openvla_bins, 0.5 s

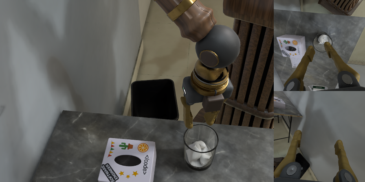R 160 -484 1057, -82 55 -13, -55 -73 41, 100. L 136 60 676, 1 64 77, 98 -14 11, 30. Camera 1462, -7 -69 -72

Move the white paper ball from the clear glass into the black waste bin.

128 128 128 128 128 128 255 132 134 132 121 139 130 78
